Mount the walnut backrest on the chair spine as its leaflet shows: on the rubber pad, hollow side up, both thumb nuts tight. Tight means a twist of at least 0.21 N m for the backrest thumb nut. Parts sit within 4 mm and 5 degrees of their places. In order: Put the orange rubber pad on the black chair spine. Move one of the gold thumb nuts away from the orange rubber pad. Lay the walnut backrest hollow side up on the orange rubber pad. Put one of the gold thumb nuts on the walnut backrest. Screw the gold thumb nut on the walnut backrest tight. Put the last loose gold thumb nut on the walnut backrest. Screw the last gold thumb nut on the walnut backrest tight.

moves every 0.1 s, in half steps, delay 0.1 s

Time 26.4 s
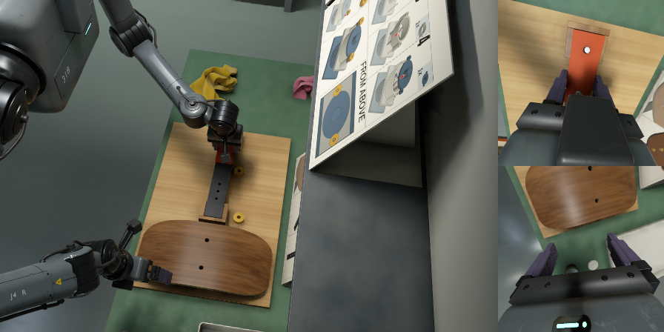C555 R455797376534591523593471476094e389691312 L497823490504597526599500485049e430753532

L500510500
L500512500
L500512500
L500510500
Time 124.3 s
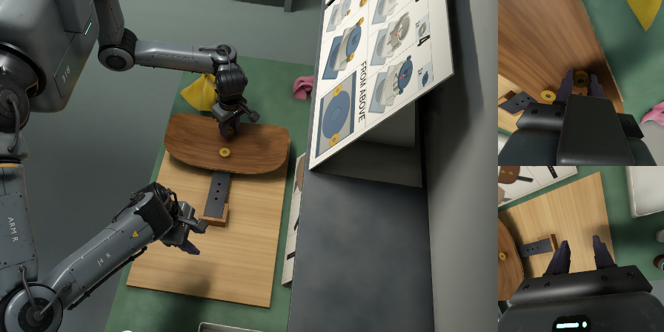C555 R482794397541591505480514403043e419715324 L499819502500600501576499565031e423755520

hold
hold
hold
L500500500500494500500
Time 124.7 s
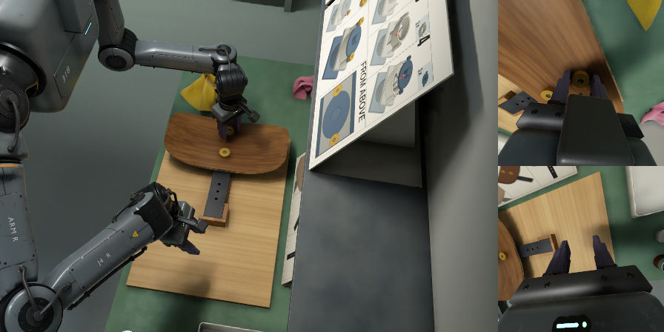C555 R482794397541591505480514403043e419715324 L499819502500600501576499565040e423755520

L500500500500460500500
L498500501500420500500
L498500501500396500500
L500500500502386499500
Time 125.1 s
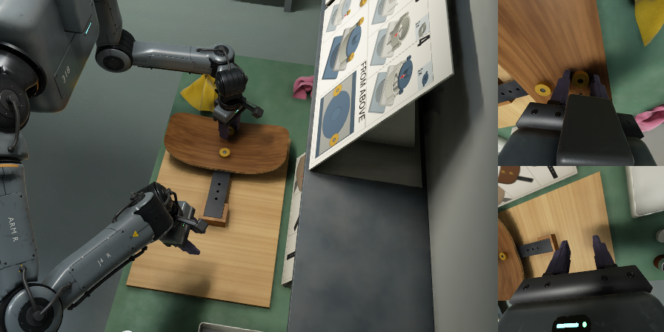C555 R482794397541591505480514403043e419715324 L499820502500600501552500585040e420755518

L500500500502384499500
L500500500501384497500
L500500500501384497500
L500500500501384497500
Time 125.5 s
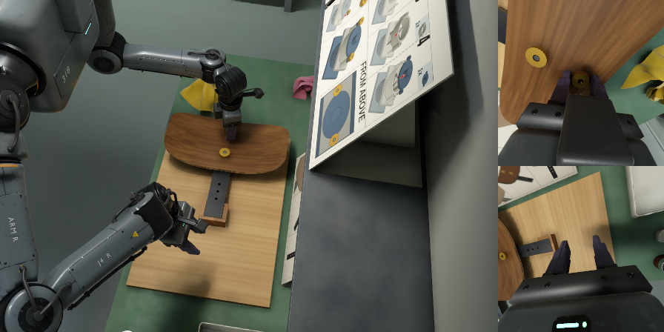C555 R482794397541591505480514403043e419715324 L499820502499600501467499595040e415755517

L500500500500384500500
L500500500500384500500
L500500500502384499500
L501500502502384499500
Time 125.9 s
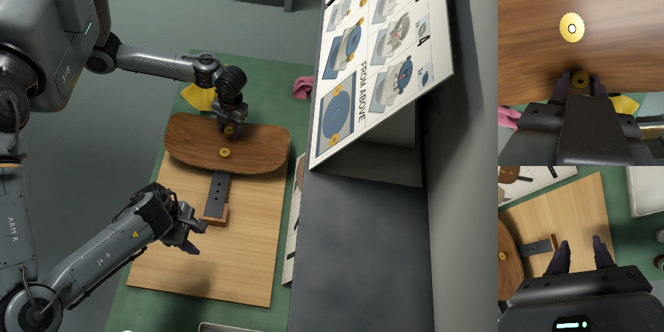C555 R482794397541591505480514403043e419715324 L499820502499600500406499534040e412755517

L500500500502384499500
L499500498502384499500
L500500500502382499500
L501500502501382497500
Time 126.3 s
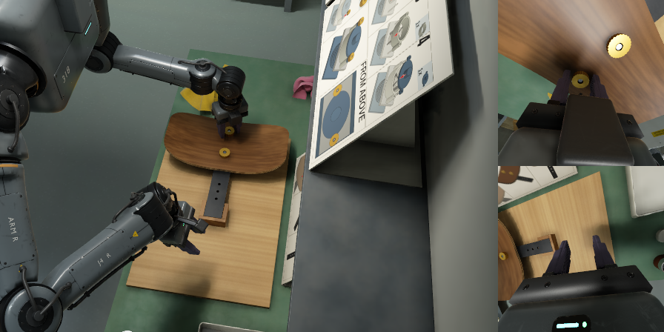C555 R482794397541591505480514403043e419715324 L499820502499600501414499448040e410755517

L500500500501384497500
L500500500500384500500
L502500499500384500500e523502493
L502500499500384500500
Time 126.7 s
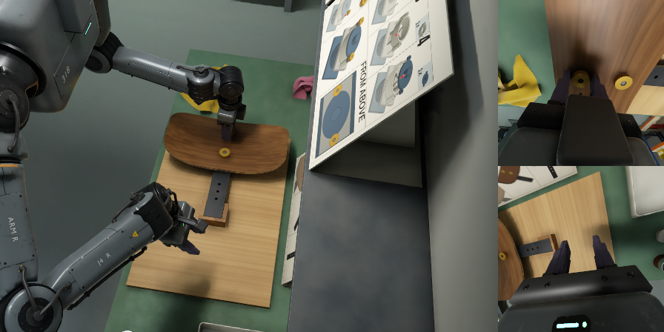C555 R482794397541591505480514403043e419715324 L499820502500600500487500401040e411755517

L500500500502384499500
L498500501502384499500
L500500500500384500500
L501500497500384500500
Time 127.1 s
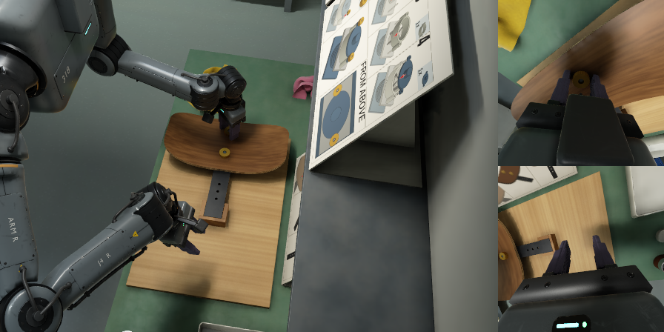C555 R482794397541591505480514403043e419715324 L499820502500600500569500427040e416755515

L500500500500384500500e519500493
L501500502502384499500e507500501
L499500503502382499500e501498504
L501500502500384500500e503498501
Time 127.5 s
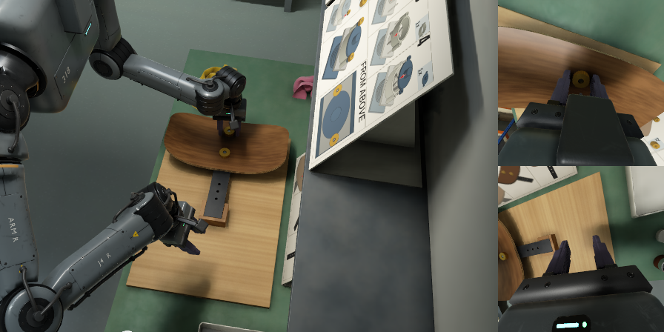C555 R482794397541591505480514403043e419715324 L499820502500600501598500519040e420755513

L500500500500384500500e501500502
L500500500500388500500e497500503
L500500500500412500500
L500500500500442500460e502500499
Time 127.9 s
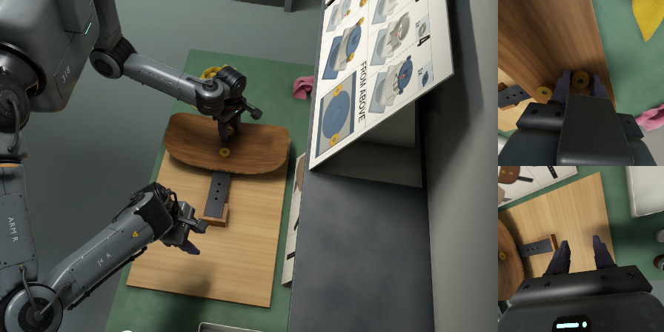C555 R482794397541591505480514403043e419715324 L499820502500600501558500582040e420755513

L501498497500470500500
L498500501
hold
hold
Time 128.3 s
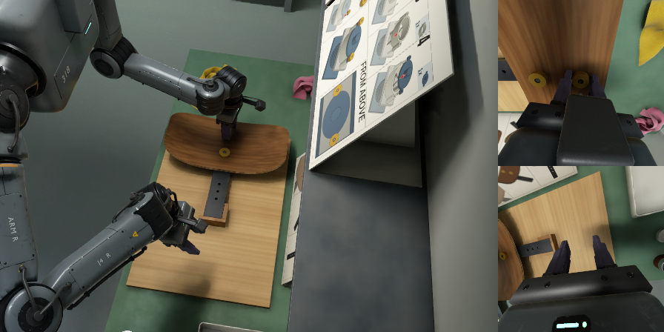C555 R482794397541591505480514403043e419715324 L499819502499600500533500594031e420755513

hold
L500500500500506500500
L500500500500538500500
L500500500500574500500
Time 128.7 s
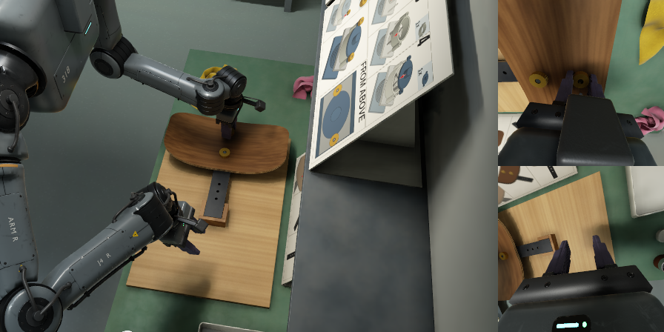C555 R482794397541591505480514403043e419715324 L499819502499600500538500592030e420755513

L500500500500598500500
L500500500500612500500
L500500500500618500500
L500500500498618501500
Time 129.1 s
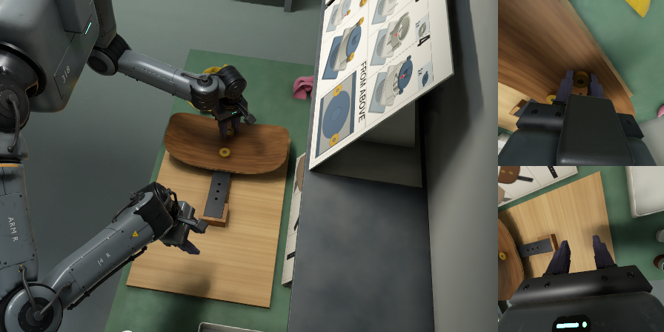C555 R482794397541591505480514403043e419715324 L499820502500600501595500530030e415755516

L500500500498618501500
L499500498500618500500
L499500498501616502500
L499500498501616502500
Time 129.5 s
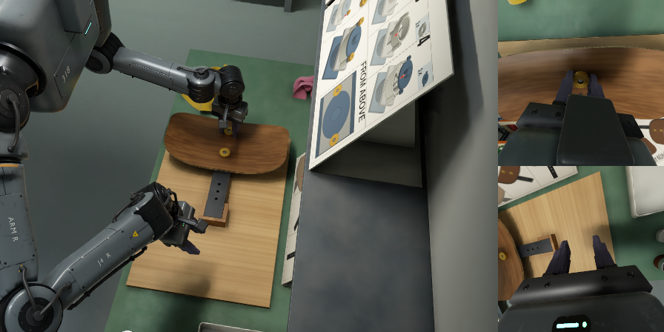C555 R482794397541591505480514403043e419715324 L499820502500600500589500454030e412755517

L497500499501616502500
L498500501501616502500
L498500501501618502500
L498500501501618502500
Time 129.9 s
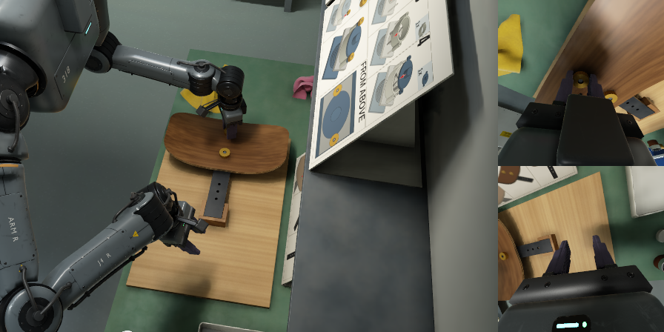C555 R482794397541591505480514403043e419715324 L499820502500600500508500400030e410755517

L498500501501616502500
L498500501501616502500
L498500501501618502500
L498500501501616502500
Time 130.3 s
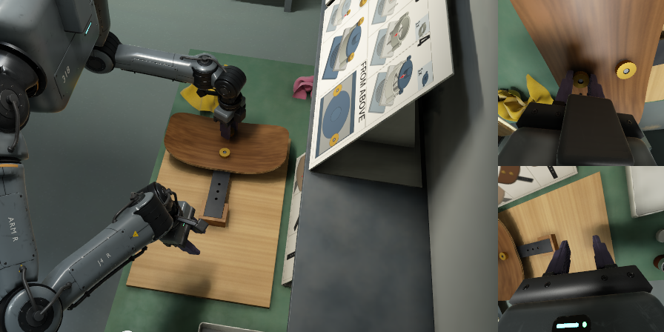C555 R482794397541591505480514403043e419715324 L499820502500600500436500423030e411755517

L499500503501616502500
L499500503503618501500
L499500503503616501500
L499500503501616502500
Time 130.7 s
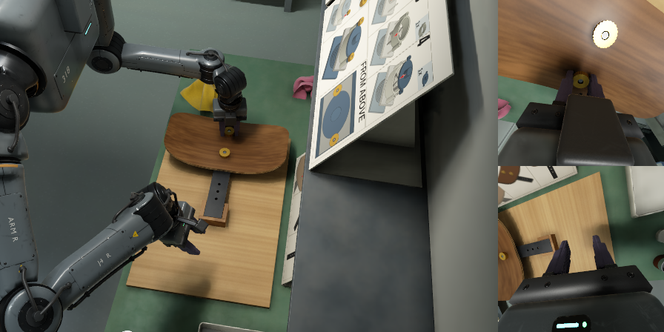C555 R482794397541591505480514403043e419715324 L499820502500600500401500513030e416755518

L501500502501618502500
L501500502501616502500
L501500502501616502500e517500506
L501500502501618502500e503502503
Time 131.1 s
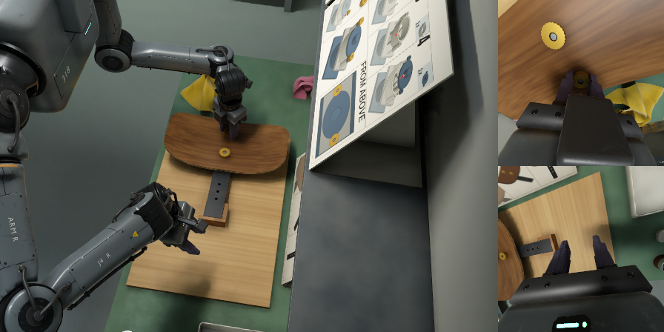C555 R482794397541591505480514403043e419715324 L499820502500600500448500585030e421755519

L501500502500616500500e501502502
L501500502500616500500e503502501
L501500502501618502500e503500501
L501500502501614502500e503500503
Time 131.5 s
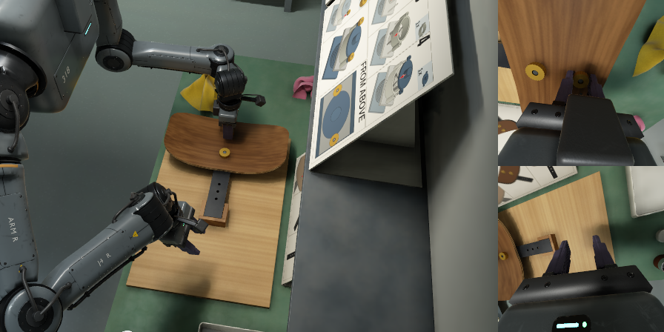C555 R482794397541591505480514403043e419715324 L499820502500600500523500597030e421755519

L500500500500588500500
L500500500500558500500
L500500500500528500500
L500500500500508500500
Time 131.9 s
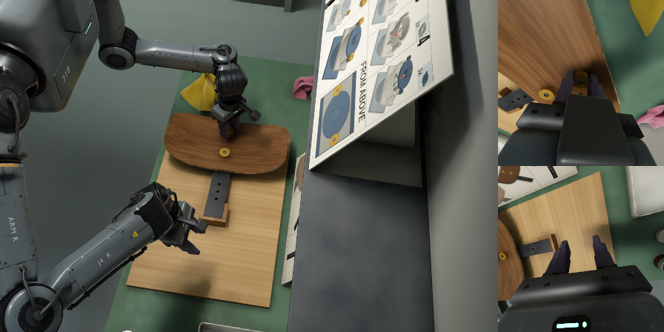C555 R482794397541591505480514403043e419715324 L499820502500600500573500568030e424755521

hold
hold
L500500500500500500514
L500500500500500500510
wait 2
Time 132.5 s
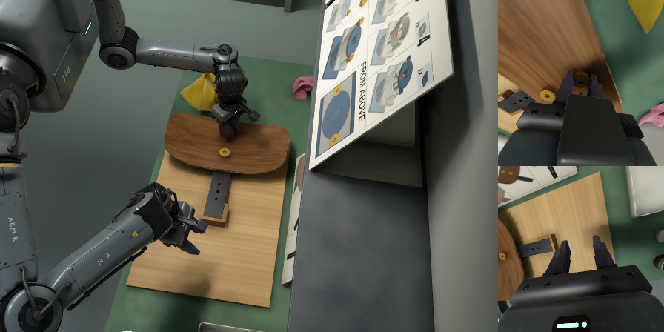C555 R482794397541591505480514403043e419715324 L499820502500600501574500568037e424755521

hold
hold
L502500499500478500500
L502500499500438500500
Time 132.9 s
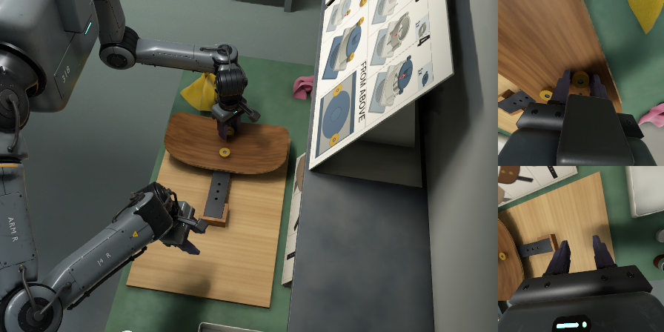C555 R482794397541591505480514403043e419715324 L499820502500600501572500569040e424755521

L500500500500406500500
L498500501502390499500
L498500501502384499500
L498500501501384497500
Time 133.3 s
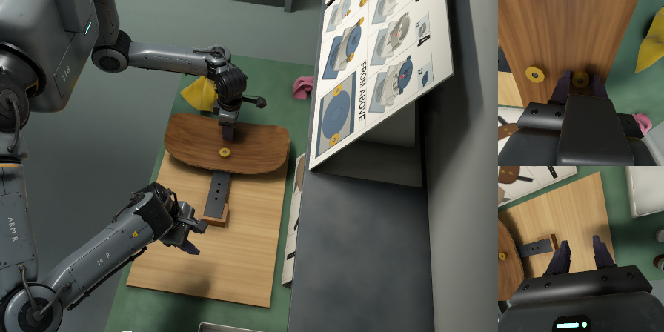C555 R482794397541591505480514403043e419715324 L499820502499600501508499600040e419755518

L500500500501384497500
L500500500502384499500
L502500499500384500500
L500500500501384497500
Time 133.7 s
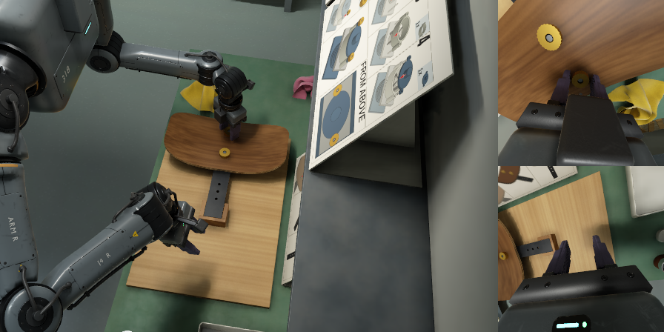C555 R482794397541591505480514403043e419715324 L499820502499600501427499569040e414755518

L500500500501384497500
L500500500502384499500
L499500498500384500500
L500500500500384500500
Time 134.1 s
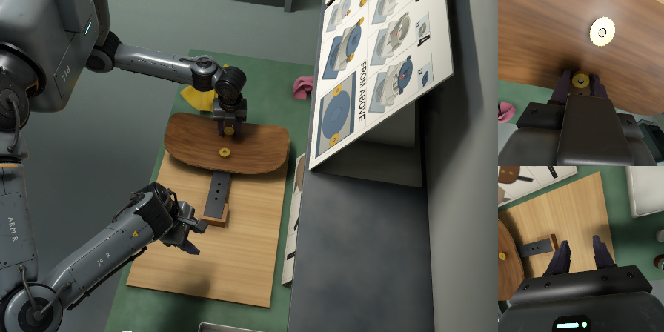C555 R482794397541591505480514403043e419715324 L499820502499600501401499487040e411755518

L500500500502384499500
L500500500502384499500
L501500502502382499500
L500500500502382499500
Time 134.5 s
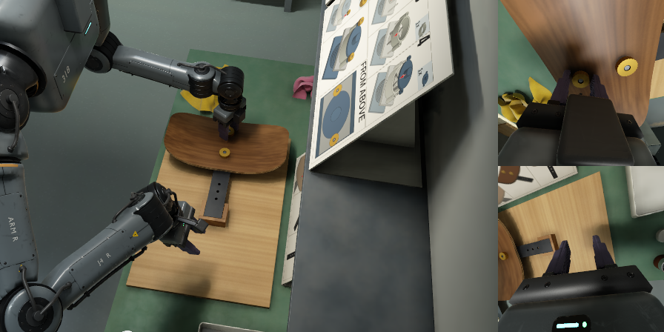C555 R482794397541591505480514403043e419715324 L499820502499600500448500414040e411755517

L500500500502384499500
L500500500500384500500e520502490
L500500500499384498500
L501498497501384497500
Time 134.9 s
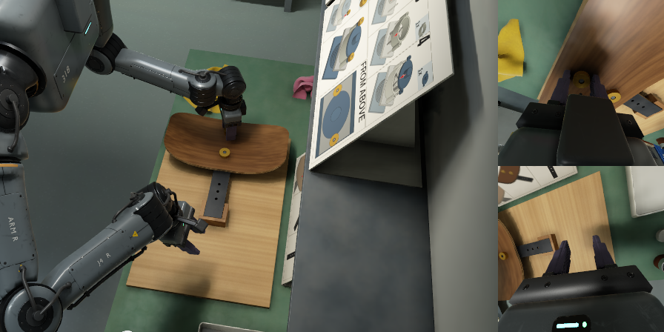C555 R482794397541591505480514403043e419715324 L499820502500600500535500406040e413755516

L500500500502384499500
L503500501500384500500
L500500500500384500500
L500500500501384502500e517500495
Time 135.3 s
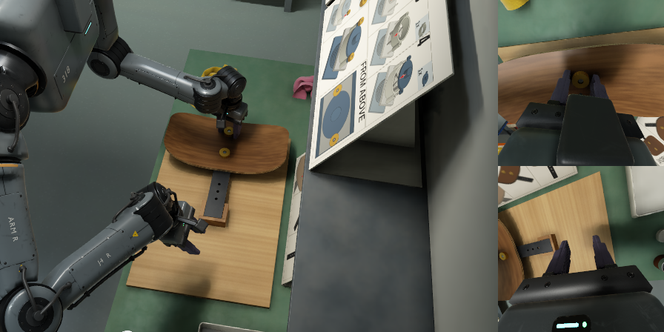C555 R482794397541591505480514403043e419715324 L499820502500600500598500479040e419755512

L500500500501384502500e506502504
L499500503502384499500e501502504
L500500500502384499500e501502502
L502500499500384500500e500500500
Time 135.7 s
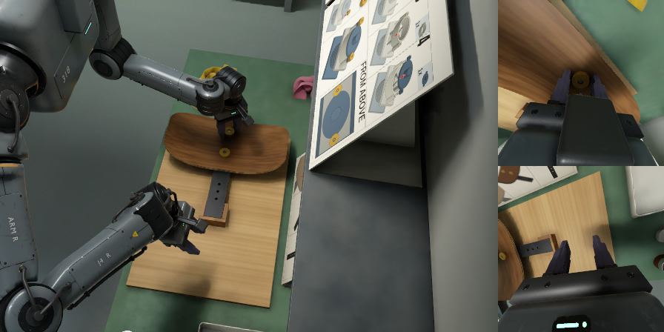C555 R482794397541591505480514403043e419715324 L499820502500600501578500562040e420755512

L500500500500398500500e500500500
L500500500502426499500e498502501
L500500500502458499460
L500500500500482500500
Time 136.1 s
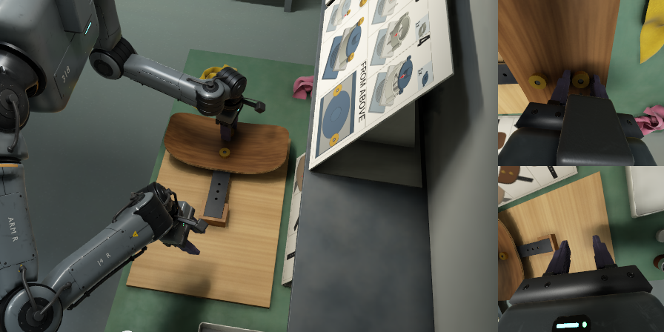C555 R482794397541591505480514403043e419715324 L499820502500600501534499594040e420755512

hold
hold
hold
hold
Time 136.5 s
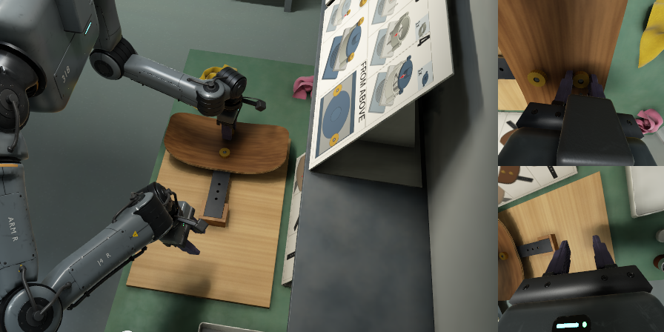C555 R482794397541591505480514403043e419715324 L499820502500600501530499596030e420755512

hold
hold
L500500500500520500500
L500500500500556500500
L500500500500588500500
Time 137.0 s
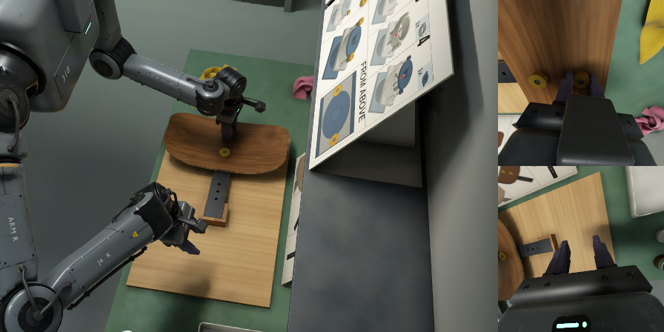C555 R482794397541591505480514403043e419715324 L499820502500600501548499588030e419755513

L500500500498606501500
L500500500498614501500
L500500500500618500500
L500500500501618502500
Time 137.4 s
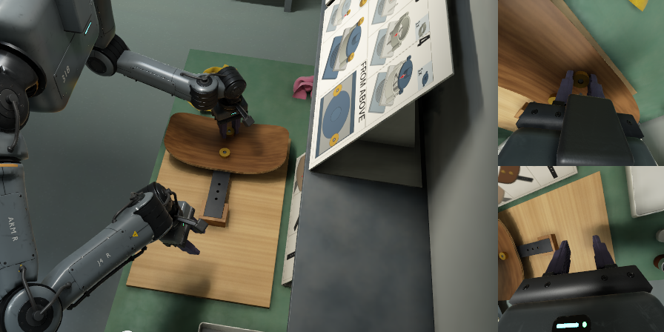C555 R482794397541591505480514403043e419715324 L499820502500600500597500523030e414755516

L500500500501618502500
L498500501499618503500
L498500501499616503500
L498500501501618502500
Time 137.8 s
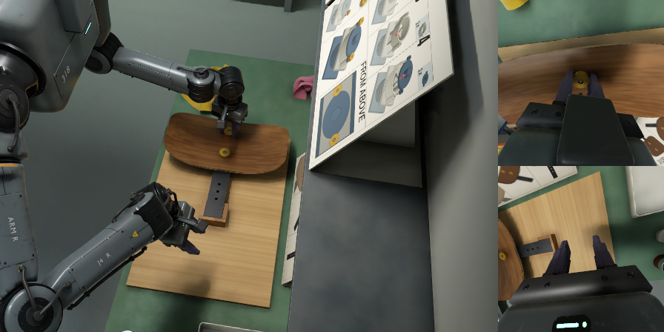C555 R482794397541591505480514403043e419715324 L499820502500600500579500439030e411755517

L498500501501618502500
L498500501501616502500
L498500501501616502500
L498500501501616502500
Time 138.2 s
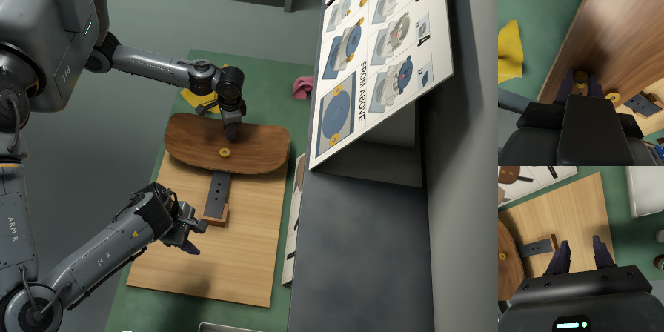C555 R482794397541591505480514403043e419715324 L499820502500600500501500400030e410755517

L498500501501618502500
L498500501501618502500
L498500501501616502500
L498500501501616502500
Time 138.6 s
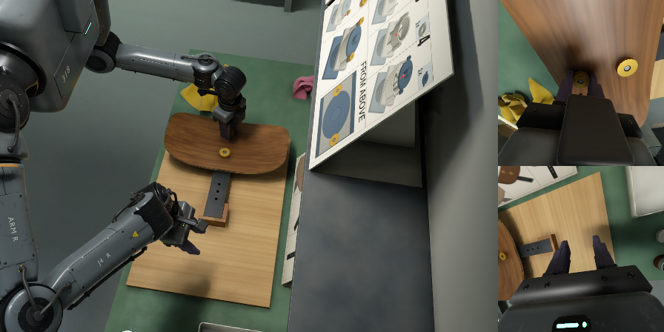C555 R482794397541591505480514403043e419715324 L499820502500600500430500428030e411755517

L500500500501618502500
L500500500501618502500
L500500500501616502500
L500500500501616502500e536502509
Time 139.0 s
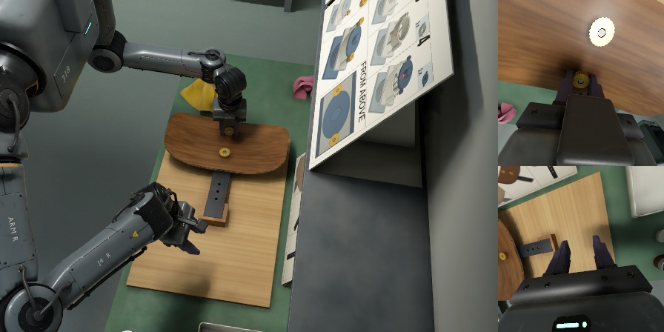C555 R482794397541591505480514403043e419715324 L499820502500600500400500509030e416755518

L501500502501616502500
L501500502501600502500e517500506
L501500502500574500500
L500500500500544500500e502502499
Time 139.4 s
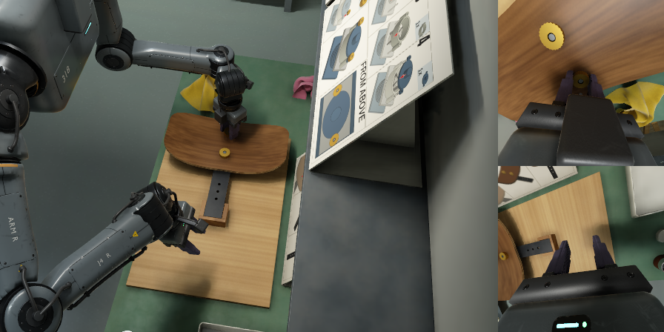C555 R482794397541591505480514403043e419715324 L499820502500600500437500578030e421755520

hold
hold
hold
L501500502500508500500
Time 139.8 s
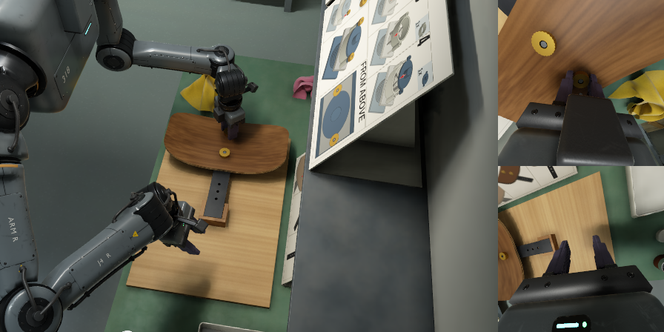C555 R482794397541591505480514403043e419715324 L499820502500600500448500585030e422755520

L501500502500518500500e497500499
L501500502500526500500
L501500502500530500500
L500500500500532500500e498500501
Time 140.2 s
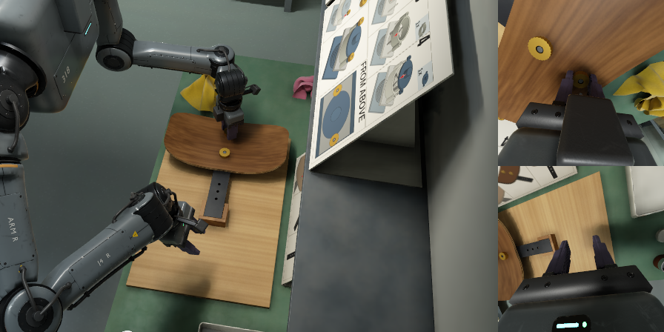C555 R482794397541591505480514403043e419715324 L499820502500600500461500592030e422755520

L500500500500532500500
L501500502500532500500e497500497
L501500502500532500500
L501500502500532500500
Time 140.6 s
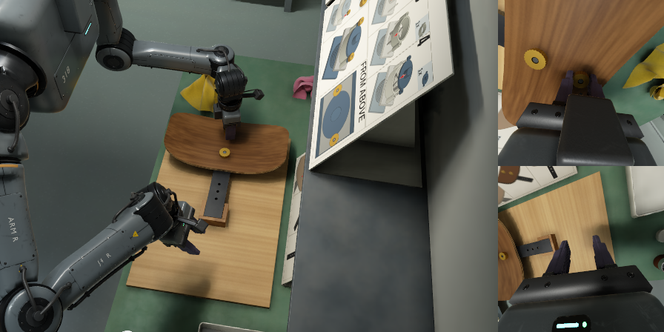C555 R482794397541591505480514403043e419715324 L499820502500600500485500599030e421755520

L500500500500532500500e500500500
L500500500500532500500
L500500500500530500500e497500499
L500500500500494500500e497500499
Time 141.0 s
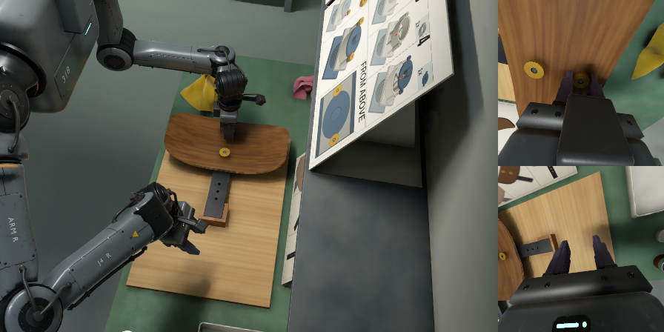C555 R482794397541591505480514403043e419715324 L499820502500600500508500600030e422755520

hold
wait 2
L500500500500498500500
L500500500500502500500
L500500500500514500500
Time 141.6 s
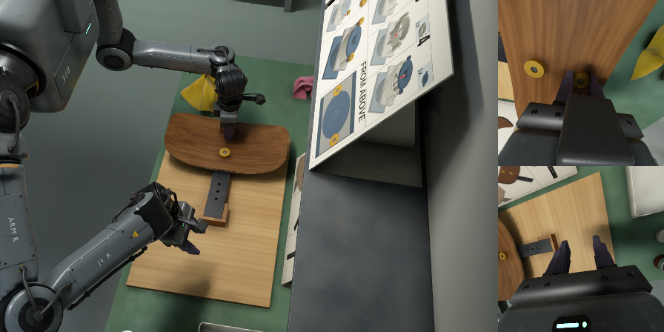C555 R482794397541591505480514403043e419715324 L499820502500600500503500600030e422755520

L500500500500528500500e499500498
L500500500500534500500
L500500500500532500500e497500499
L500500500500520500500
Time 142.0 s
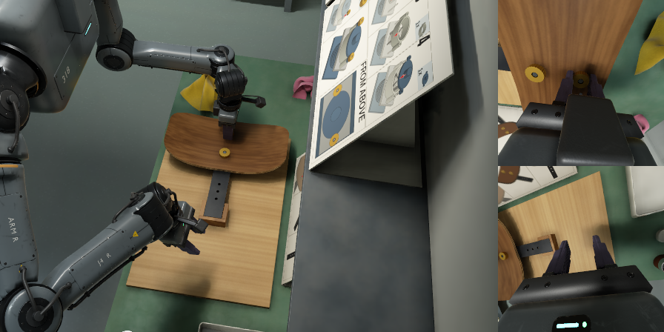C555 R482794397541591505480514403043e419715324 L499820502500600500522500598030e421755520

hold
hold
L500500500500504500515
hold
hold
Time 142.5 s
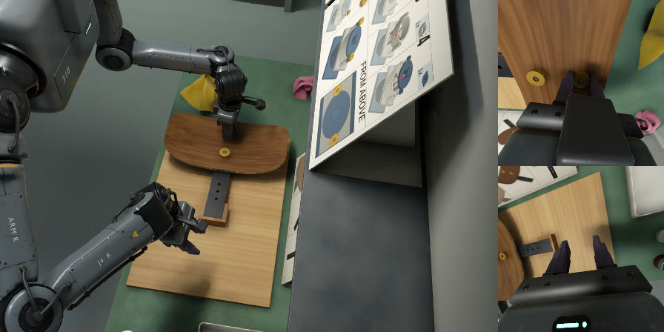C555 R482794397541591505480514403043e419715324 L499820502500600500527500596030e421755520

hold
hold
hold
hold
hold
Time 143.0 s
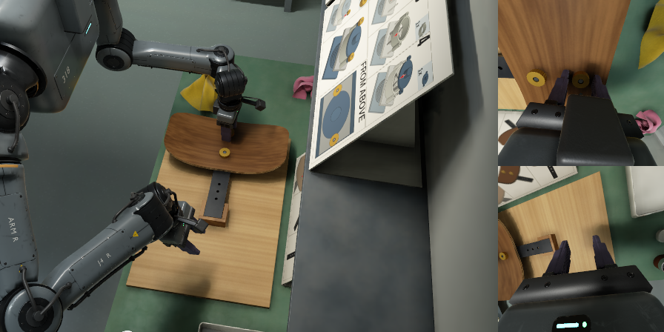C555 R482794397541591505480514403043e419715324 L499820502500600500528500596045e421755520

L500496500
L500490500
L500480496e487500462
L499472492
L496472480
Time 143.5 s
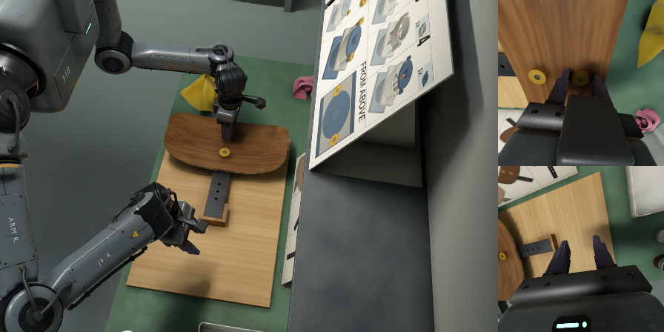C555 R482794397541591505480514403043e419715324 L499817502500600500528500596045e419755513

L496474469
L494480457
L492490447
L493502445
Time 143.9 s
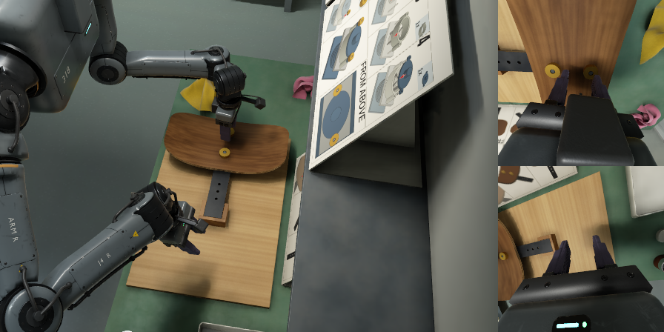C555 R482794397541591505480514403043e419715324 L498812495500600500528500596045e418755507

L492512449
L494520459
L498526473
L498526486
